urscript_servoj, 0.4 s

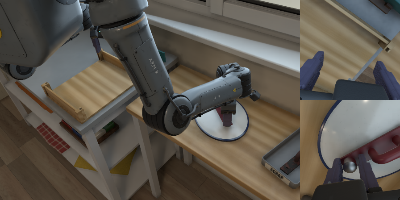R joints -9 14 25 81 -55 -70 -73, 322 -438 831, 0 -1 -100, 98 22 0, 32. L joints 8 -3 -20 93 0 -102 21, 454 92 982, 0 0 -100, 0 -100 0, 94. Torso joints 633. Base. Camera -420 -546 1643, 64 36 -68, 37 -92 -14
servoj([-0.1540, 0.2497, 0.4321, 1.4090, -0.9551, -1.2205, -1.2721]) # right
rq_move(169) # right
servoj([0.1406, -0.0531, -0.3501, 1.6309, -0.0047, -1.7809, 0.3585]) # left
rq_move(0) # left
set_torso([0.633])
set_base([0.000, 0.000, 0.0000])

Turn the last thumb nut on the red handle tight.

servoj([-0.1493, 0.3602, 0.3259, 1.3741, -1.0701, -1.1196, -1.4613]) # right
rq_move(255) # right
set_base([0.000, 0.000, -0.0001])
